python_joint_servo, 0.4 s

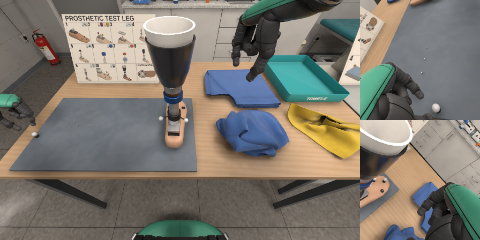R joints 123 61 -83 130 -92 83 -125, 418 -129 1106, -1 0 -100, 97 26 -1, 24, tips 15 20 124, 15 74 125, 6 44 74, -10 40 66, -22 39 59. L joints 86 72 -88 46 132 -89 -86, 452 538 868, -19 -10 -98, -49 87 1, 14, tips 15 -26 124, 15 -67 126, 7 -44 74, -10 -40 66, -22 -39 60. Torso joints 221. Base. Head 0 42. Camera 148 0 1266, 63 0 -77, 0 -100 0
right.servo_j([2.146, 1.072, -1.440, 2.263, -1.612, 1.452, -2.175])
right.gripper.move(0.024)
right.move_thumb(0.015, 0.020, 0.124)
right.move_index(0.015, 0.074, 0.125)
right.move_middle(0.006, 0.044, 0.074)
right.move_ring(-0.010, 0.040, 0.066)
right.move_little(-0.022, 0.039, 0.059)
left.servo_j([1.502, 1.250, -1.543, 0.811, 2.299, -1.556, -1.493])
left.gripper.move(0.014)
left.move_thumb(0.015, -0.026, 0.124)
left.move_index(0.015, -0.067, 0.126)
left.move_middle(0.007, -0.044, 0.074)
left.move_ring(-0.010, -0.040, 0.066)
left.move_little(-0.022, -0.039, 0.060)
torso.move(0.221)
base.move(0.000, 0.000, 0.000)
head.move(0.000, 0.732)

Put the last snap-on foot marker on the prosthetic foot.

right.gripper.move(0.025)
right.move_thumb(0.015, 0.019, 0.124)
right.move_index(0.014, 0.074, 0.126)
right.move_middle(0.006, 0.043, 0.073)
right.move_ring(-0.010, 0.041, 0.065)
right.move_little(-0.021, 0.039, 0.059)
left.servo_j([1.456, 1.263, -1.542, 0.845, 2.316, -1.512, -1.506])
left.move_thumb(0.015, -0.027, 0.124)
left.move_middle(0.006, -0.043, 0.074)
left.move_little(-0.021, -0.039, 0.060)
